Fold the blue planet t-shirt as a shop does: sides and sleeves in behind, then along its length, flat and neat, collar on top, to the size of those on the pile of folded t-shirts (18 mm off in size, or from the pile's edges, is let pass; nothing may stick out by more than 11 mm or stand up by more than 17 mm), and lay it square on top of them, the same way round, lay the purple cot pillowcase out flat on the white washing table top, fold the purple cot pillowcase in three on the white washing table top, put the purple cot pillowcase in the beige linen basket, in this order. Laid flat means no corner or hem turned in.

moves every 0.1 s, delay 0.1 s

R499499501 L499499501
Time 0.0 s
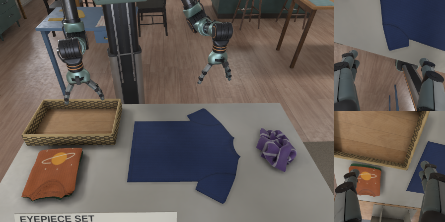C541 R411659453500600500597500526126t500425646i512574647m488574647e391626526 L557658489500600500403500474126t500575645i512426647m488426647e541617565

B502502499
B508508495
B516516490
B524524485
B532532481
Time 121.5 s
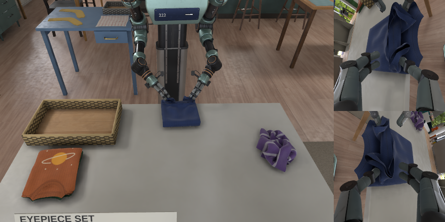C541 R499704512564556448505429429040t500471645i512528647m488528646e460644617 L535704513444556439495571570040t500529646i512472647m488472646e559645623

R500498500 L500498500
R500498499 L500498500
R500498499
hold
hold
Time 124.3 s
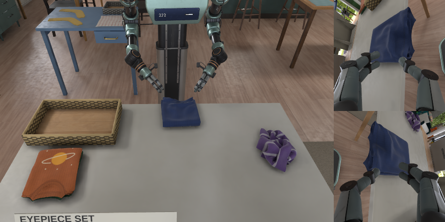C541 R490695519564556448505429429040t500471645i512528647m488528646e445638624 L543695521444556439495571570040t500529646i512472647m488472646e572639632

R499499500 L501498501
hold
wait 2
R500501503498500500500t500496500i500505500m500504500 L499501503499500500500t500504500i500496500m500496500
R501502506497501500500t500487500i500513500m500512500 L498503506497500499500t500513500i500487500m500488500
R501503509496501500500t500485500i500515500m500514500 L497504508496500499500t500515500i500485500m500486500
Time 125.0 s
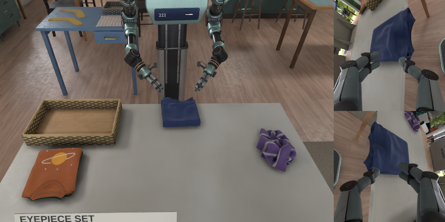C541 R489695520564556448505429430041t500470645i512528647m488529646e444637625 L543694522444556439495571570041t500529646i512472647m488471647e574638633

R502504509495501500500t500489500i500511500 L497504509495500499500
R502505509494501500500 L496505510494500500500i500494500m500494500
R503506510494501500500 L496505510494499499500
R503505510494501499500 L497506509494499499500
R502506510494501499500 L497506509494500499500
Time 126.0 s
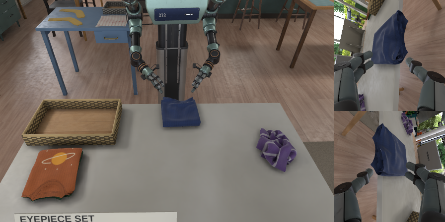C541 R492701529563543435503415447069t500456646i512542647m488543646e451630632 L540700531446544428497584554070t500544646i512457647m488457647e566631639

R502510501492501500500 L498511502492499498500
R502512500492501500500 L497512500492499499500
R502514500492501500500 L498514499492499499500
R503517499492501500500 L498516499492499499500
R502517500492501500500 L499517499492499499500
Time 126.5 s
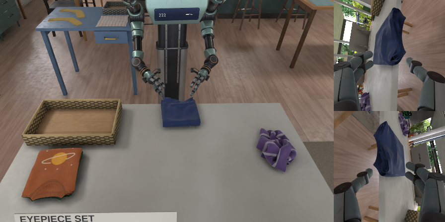C541 R493706530561533428501409459069t500456646i512542647m488543646e454633630 L538706532449534421498591541070t500544646i512457647m488457647e564634637

R502517500492501500500 L499517500492499499500
R502516500492500500500 L498516500492498499500
R503513499492500500500 L498513500492498499500
R502511499492501500500 L498511499493499499500
R502507499494501500500 L498507498494499499500
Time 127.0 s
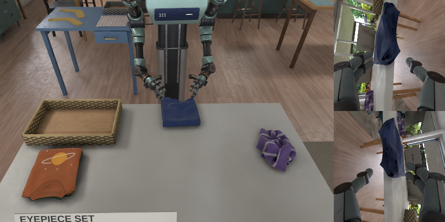C541 R494714530561523424501404472069t500456646i512542647m488543646e455639623 L538714532451524416498596529070t500544646i512457647m488457647e563639631

R503504498496501501500 L498504498496499499500
R503502497497501501500 L498502496497499499500
R503501496 L498501495
R503500493 L498500493499499500500
R503500491500501500500 L498500491
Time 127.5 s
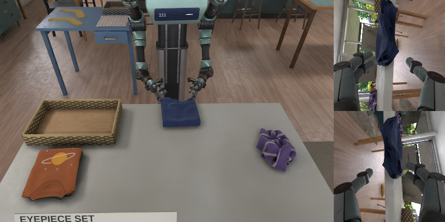C541 R495716529559516421501402481069t500456646i512542647m488543646e456642620 L537716531453517413499598520070t500544646i512457647m488457647e562642627

R503501490499501500500 L498501490499499500500
R503501490499501500500 L499501490
R503500490 L499501490500499500500
R503500490500501500500 L498500489
R502500490 L498500490499499500500
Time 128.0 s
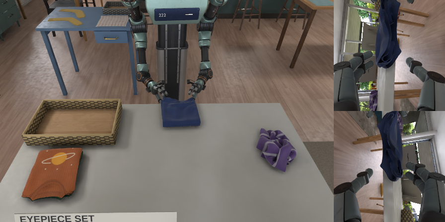C541 R497717525558515420501402482069t500456646i512542647m488543646e458644617 L536717526454516413499598518070t500544646i512457647m488457647e561644624

R502500490499501500500 L499499491
R502500491 L499500491
R502500493 L499500492
R501500496 L499500495
hold
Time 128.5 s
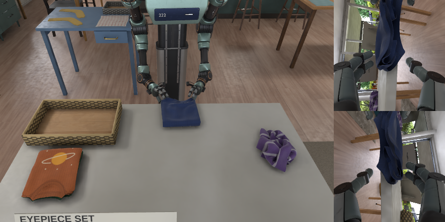C541 R498717520557514419501401483069t500456646i512542647m488543646e459645615 L535717521455515412499598517070t500544646i512457647m488457647e560646622

hold
hold
R500499500t500505500i500495500m500495500 Lt500495500i500505500m500505500
L500499499
Rt500505500i500495500m500495500 Lt500495500m500505500
Rt500505500i500495500m500495500 Lt500495500i500505500m500505500
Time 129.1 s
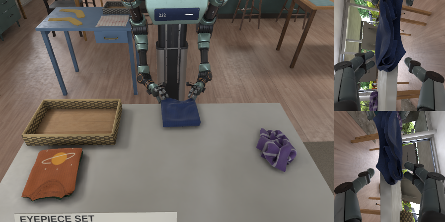C541 R498717519557515419501402483062t500460646i512539647m488539646e459645615 L535717521455515412499598517062t500540646i512461647m488461647e560646622

Rt500505500i500495500m500495500 Lt500495500i500505500m500505500
Rt500505500i500495500m500495500 Lt500495500i500505500m500505500
Rt500505500i500495500m500495500 Lt500495500i500505500m500505500
Rt500505500i500495500m500495500 Lt500495500i500505500m500505500
Rt500505500i500495500m500495500 Lt500495500i500505500m500505500
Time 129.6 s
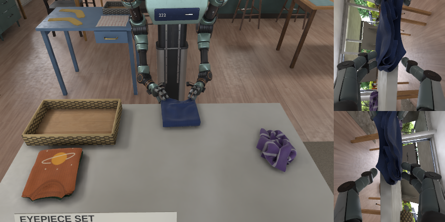C541 R498717519557515419501402483049t500467646i512532647m488533647e459645615 L535717521455515412499598518049t500534646i512467647m488467647e560646622

Rt500505500i500495500m500495500 Lt500495500i500506500m500505500
Rt500505500i500495500m500495500 Lt500494500i500506500m500505500
Rt500505500i500495500m500495500 Lt500494500i500506500m500505500
Rt500505500i500495500m500495500 Lt500494500i500506500m500505500
Rt500505500i500495500m500495500 Lt500494500i500506500m500505500
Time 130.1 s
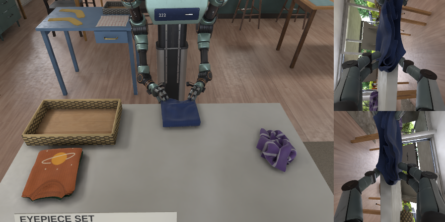C541 R498717519557515419501402483034t500474646i512525647m488526647e459645615 L535717521455515412499598518033t500525646i512475647m488475647e560646622

Rt500505500i500495500m500495500 Lt500494500i500506500m500505500
Rt500505500i500495500m500495500 Lt500494500i500506500m500505500
Rt500505500i500495500m500495500 Lt500494500i500506500m500505500
Rt500505500i500495500m500495500 Lt500494500i500506500m500505500
Rt500505500i500495500m500495500 Lt500494500i500506500m500506500
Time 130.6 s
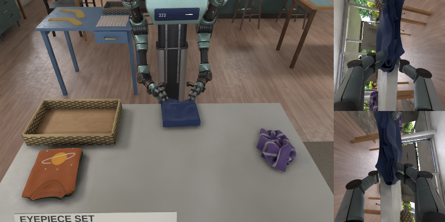C541 R498717519557515419501402483020t500482646i512518647m488519647e459645615 L535717521455515412499598518017t500517646i512484647m488481647e560646622

Rt500505500i500495500m500494500 Lt500494500i500506500m500506500
Rt500505500i500494500m500494500 Lt500494500i500506500m500506500
Rt500505500i500494500m500493499 Lt500494499i500506499m500507499
Rt500505500i500494500m500492499 Lt500494500i500507500m500508499
Rt500505500i500494500m500492499 Lt500494499i500507499m500508498
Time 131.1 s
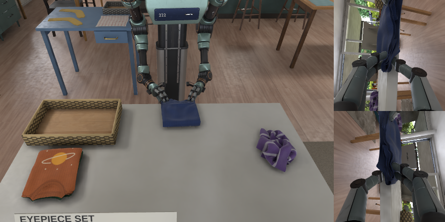C541 R498717519557514419501401483009t500488646i512512647m488516648e459645615 L535717521455515412499598517006t500510646i512490648m488485648e560646622

Rt500506500i500493499m500497499 Lt500499500i500508499m500504499
Rt500506499i500492498 Lt500496498i500505498m500506498
Rt500503499i500491498 Lt500491496i500509496m500510496
Rt500507497i500492497m500491497 Lt500485493i500512494m500513495
R500500499t500511495i500489495m500486496 Lt500483492i500514493m500515494
Rt500516492i500486493m500484494
hold
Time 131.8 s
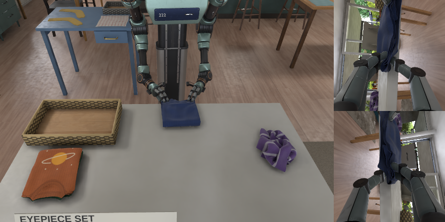C541 R498716519557514419500401483004t500492646i512510648m488515648e459645615 L535716521455515412499599517003t500508646i512491648m488486648e560646622

Rm500485494
R500500500 L500500499
hold
R500500500 L500500499
L500500499
R501499500 L500499499
hold
R500499500
R500499499 L500500499
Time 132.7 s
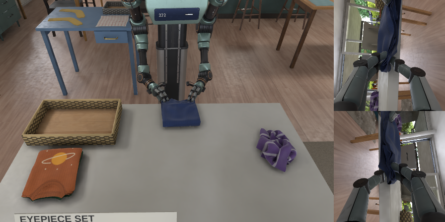C541 R498716519557514419501401483003t500492646i512510648m488514648e459645615 L535716520455515412499598517002t500508646i512490648m488486648e560646622

L500499499
R500499499
L500499499
R500499500
L500499498
R500499500
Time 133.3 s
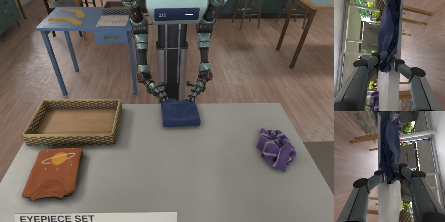C541 R498716519557514419501402483003t500492646i512510648m488514648e459645616 L535716520455515412499598517002t500508646i512490648m488487648e559646622

hold
R500499500 L501499499
hold
hold
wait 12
R501495499502499500500 L499495499502500500500
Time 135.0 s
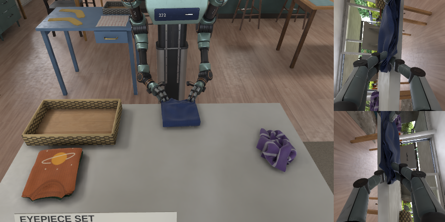C541 R498715519557515419501402483003t500492646i512510648m488513648e459645616 L535715520455515412499598517002t500508646i512490648m488487648e560646622

R501490498505499500500 L500490499505501500500
R500487498507498500500 L500487498506502500500
R500486498507498499500 L501486498507502501500
R500485497507498499500 L500485497507501501500
R500483495508498499500 L500483496508501501500
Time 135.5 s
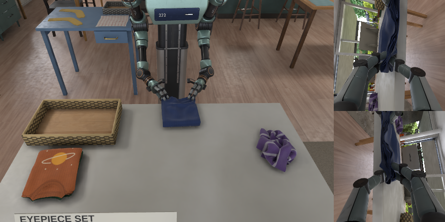C541 R498711519559521422501403475003t500492646i512510648m488513647e459642620 L535711519453522414499597525002t500508646i512490648m488488648e559643626

R500483495508498500500 L500482495508502501500
R500482494509498499500 L501481495509502501500
R500481493509497499500 L501481494509502501500
R500480492510497499500 L501480493510502501500
R500478491510497499500 L500478491511502502500
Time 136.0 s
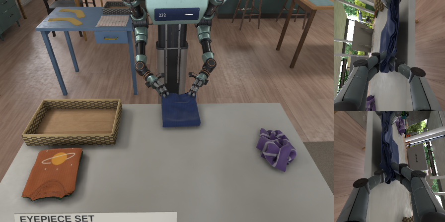C541 R498702516562531428501408461003t500492646i512510648m488513647e459639623 L535702517450533420499592539002t500508646i512490648m488488647e557639630

R500478490511498499500 L500478490511502502500
R501477488512497499500 L501477488511503502500
R501476486512498499500 L501476486512503502500
R500476484512498498500 L501476485513503503500
R500476482513498498500 L501476483513502503500
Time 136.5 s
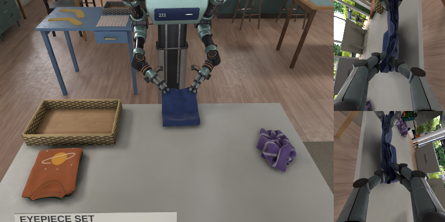C541 R498691511566543439502417444003t500492646i512510648m488512647e459640622 L535691512446547430499583556002t500508646i512490648m488488647e557641628

R500476481513497499500 L501477482512502503500
R500476480513498499500 L501476480512502502500
R500477478512499500500 L502477479512501502500
R501477476511499501500 L501477477511500501500
R501477475510499501500 L501478476510500501500
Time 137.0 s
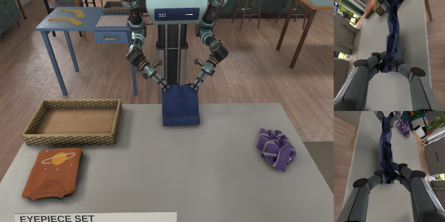C541 R498680502568554451503432427002t500492646i512510648m488512647e457649609 L536679503442558443497568573002t500508646i512490648m488488647e559650615

R501477474510500501500 L500477474510500501500
R501479473510500501500 L501479474510500501500
R501479473509500501500 L501479474509499501500
R501480473508500501500 L501480474508499501500
R501481475506500501500 L500480474506500500500
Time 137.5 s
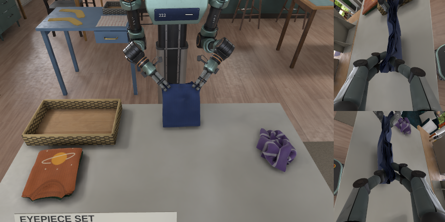C541 R499669488568563462504445416002t500491646i512510648m488512647e457658586 L536669490441566454496555584002t500508646i512490648m488488647e559658591

R501481475505500501500 L500481475505500500500
R501481475504500502500 L501481475504499500500
R502481476504501502500 L501482476504499500500
R502482478504500502500 L502483478504499499500
R502482479 L502482482503498500500
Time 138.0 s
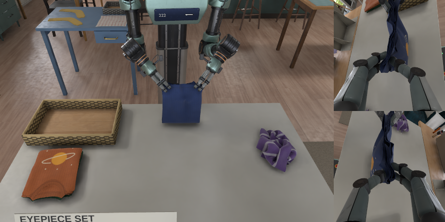C541 R499660475566568468505453412002t500491646i512510648m488512647e459659563 L537660477441570459495547588002t500508646i512490648m488488647e560658569

R501482481501498501500 L502482484502497501500
R502483483501497501500 L502482486502497501500
R503482484500497501500 L502482488501497501500
R505483485500497501500 L503483490501497501500
R505483486499496501500 L504484491501496502500
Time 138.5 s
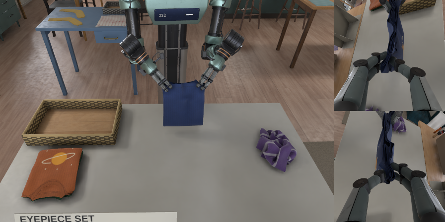C541 R500652465565571472509456411002t500491646i512510648m488511647e460656546 L538651468443572460491542590002t500508646i512491648m488488647e562656555

R505485487499496501500 L504485494501496502500
R505486487499496501500 L504486496501496502500
R505488488499495501500 L504487498501495502500
R505489489499493501500 L504489499500493502500
R506490490499493500500 L504490500500493502500
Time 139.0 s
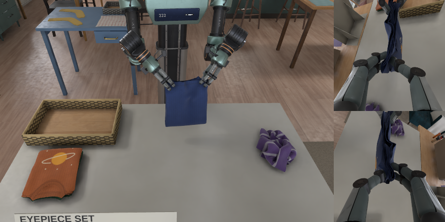C541 R503645458566572477517456412002t500491646i512510648m488511647e462651535 L540644464443571458483540590002t500508646i512491648m488488647e565654550

R506490490499493500500 L503491501500493502500
R506491491499493500500 L504491501500494502500
R507491492498493500500 L504492501500494502500
R507492493498494500500 L504493501501494502500
R507492494499494500500 L504493501501495502500
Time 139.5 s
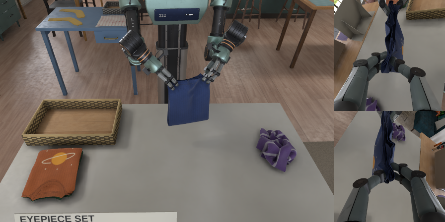C541 R506640452568572484528454416002t500491646i512510648m488511647e463646526 L542640464446569451471539587002t500508646i512490648m488488647e565654550

R506494495499495500500 L504494501500496502500
R506495495499496500500 L503495501500496502500
L502497502500497501500
R501498500500499500500
hold
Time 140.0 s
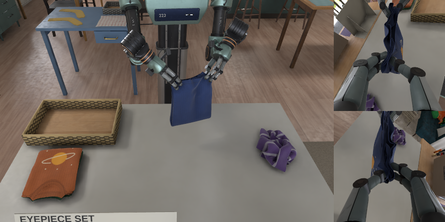C541 R509638449569571488535453419002t500491646i512510648m488511647e465642521 L543638464448568448463537585002t500508646i512490648m488488647e566655550

hold
hold
hold
hold
R500498502 L499498502
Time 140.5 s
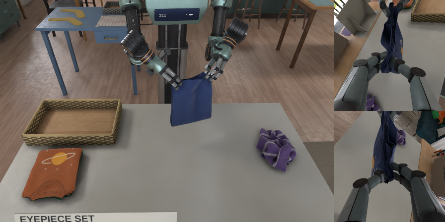C541 R509638449569571489535453419002t500491646i512510648m488511647e465642521 L544638464448568448463537585002t500508646i512490648m488488647e566655550

hold
hold
hold
hold
hold
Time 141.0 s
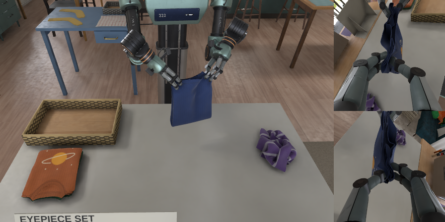C541 R509638450569571488535453419002t500491646i512510648m488511647e465642521 L543638464448568448463537585002t500508646i512490648m488488647e566655550

hold
hold
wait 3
B501496498
B504488495
L499499501 B507478492
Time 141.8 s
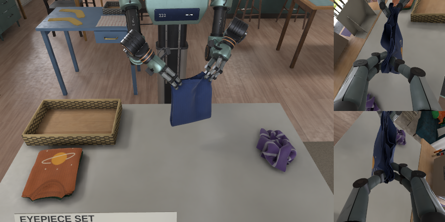C541 R509638449569572488535453419002t500491646i512510648m488511647e464642521 L543638464448568448463537585002t500508646i512490648m488488647e565655550

R495500500 B510468489
B512460486
B514453482
B516447480
B518440477
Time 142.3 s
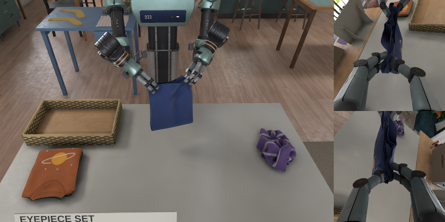C541 R482638443568571485531453417002t500491646i512510648m488511647e445642517 L518638455446568451468537587002t500508646i512490648m488488647e547654541

B519436476
B520433475
B521430474
B521429473
B521428473
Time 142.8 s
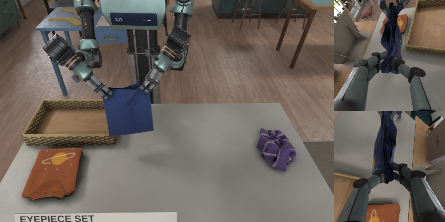C541 R437638434567571479523453415002t500491646i512510648m488511647e407642511 L473638443442568455475537589002t500508646i512491648m488488647e511655527

B520430474
B519433475
B518438476
B517443479
B516449481
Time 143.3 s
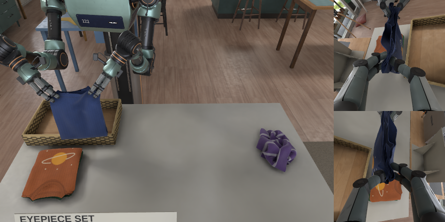C541 R388638430565571473515453413002t500491646i512510648m488511647e365642509 L425638436438568461484538591002t500508646i512491648m488488647e471655515

B514456484
B511465486
B508472489
B506481493
B503491497
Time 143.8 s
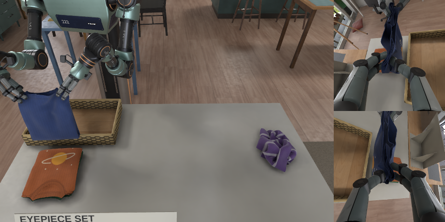C541 R361638429563571470511453412002t500491646i512510648m488511647e340642510 L398638433436568464488537592002t500508646i512491648m488488647e446655510

hold
hold
hold
hold
hold
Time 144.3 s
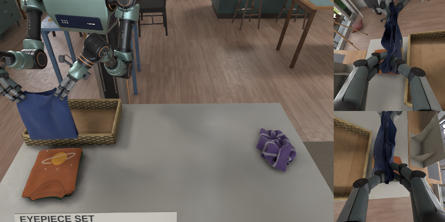C541 R361638429563571470511453412002t500491646i512510648m488511647e338642510 L398638433436568464488537592002t500508646i512491648m488488647e443655510

hold
hold
hold
hold
hold
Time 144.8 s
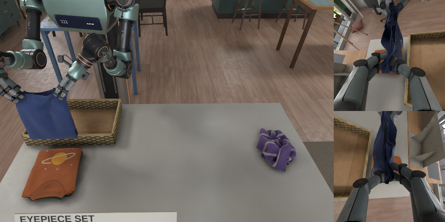C541 R360638429563571470511453412002t500491646i512510648m488511647e337642510 L397638433436568464488537592002t500508646i512491648m488488647e443655510

hold
hold
hold
hold
hold
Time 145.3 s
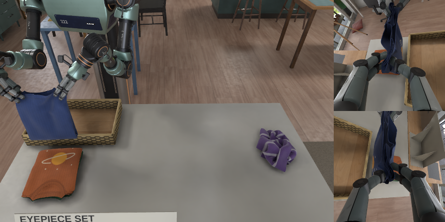C541 R360638429563571470511453412002t500491646i512510648m488511647e338642510 L397638433436568464488537592002t500508646i512491648m488488647e443655510

hold
hold
hold
hold
hold
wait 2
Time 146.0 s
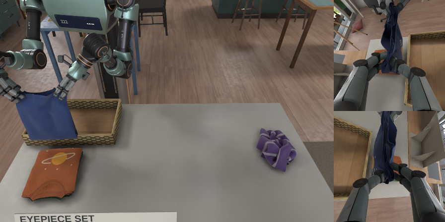C541 R360638429563571470511453412002t500491646i512510648m488511647e338642510 L397638433436568464488537592002t500508646i512491648m488488647e443655510

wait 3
R501501501 L501501501
R502504501501500500500 L502504501501500500500
R502506501502500500500 L502506501502500500500
R502506501502500500500 L502506501502500500500
R502506501502500500500 L502506501502500499500
R503506501 L502507501502500499500
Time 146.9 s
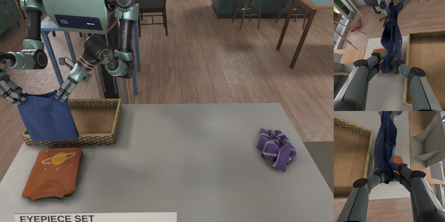C541 R361641429563572472511455411002t500491646i512510648m488511647e338643510 L398640433436569466488535593002t500508646i512491648m488488647e445655510

R503507501502500500500 L502507501502500499500
R502508501502500500500 L503508501502500500500
R502508501502500500500 L503508501502499500500
R502508500502500500500 L502509501503499499500
R502508500502500500500 L501509501503500499500
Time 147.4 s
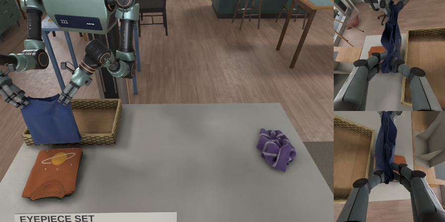C541 R362645429563573474511459410002t500491646i512510648m488511647e339643511 L399645433437571468488532594002t500508646i512491648m488488647e447656511

R501509500503500500500 L501509500503500499500
R501509500 L502509500502500499500
R501509499502500500500 L501509499502500499500
R501509498 L501509498503499499500
R501509497502500500500 L500509497503499499500
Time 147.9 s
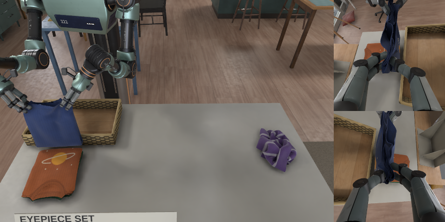C541 R363650428563574477511462408002t500491646i512510648m488511647e340643511 L400650432438573472489527596002t500508646i512491648m488488647e448656511

R501510496 L500509495503499499500
R500510495501500501500 L501510494503500499500
R500510494501500501500 L501510494503500498500
R501509493502500500500 L501510493503500498500
R501510491501500500500 L501510491504499499500
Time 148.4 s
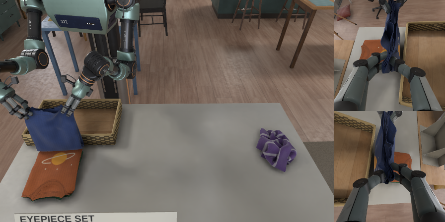C541 R363656425563575480512465407002t500491646i512509648m488511647e340642510 L400656429440576475488522597002t500508646i512491648m488488647e449655509

R501510489 L501510489504499499500
R501511486 L501510486504500499500
R501511483499501501500 L502510483504500499500
R501511482 L502511481504500500500
R502510481 L501510480504499500500
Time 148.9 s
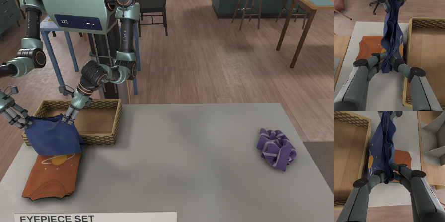C541 R364662417562575480512465407002t500491646i512509648m488511647e339639506 L401662422442579481488515598002t500508646i512491648m488488647e450653503

R501510482499500500500 L502510481504499499500
R501510483498500501500 L501510483504500499500
R500510485 L501510485503500501500
R501509487498501500500 L501510487502500502500
R501509489497501499500 L502510488502500503500
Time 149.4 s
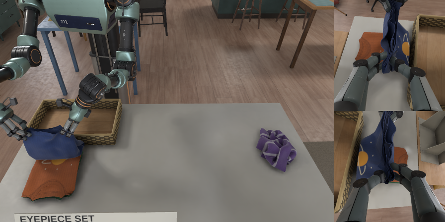C541 R364668408562576479512464407002t500491646i512509648m488511647e338633500 L401668412442580486488508599002t500508646i512491648m488488647e451649494

R501509489 L501510488502500503500
R500509490497500500500 L501509489502500503500
R500509490497500500500 L501508490502500503500
R500509492497500500500 L501508491501500503500
R500507492 L501507492501500503500
